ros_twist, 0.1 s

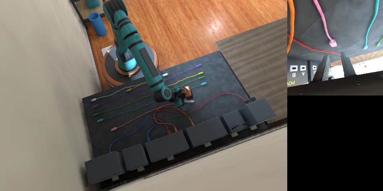R 588 505 51, -11 76 -64, -99 -14 0, 28. Camera 1003 342 1133, -38 -11 -92, -3 99 -11

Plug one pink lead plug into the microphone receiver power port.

twist: {linear: {x: -0.003, y: 0.006, z: -0.065}, angular: {x: 0.00, y: 0.00, z: 0.00}}
gripper: {position: 0.028}
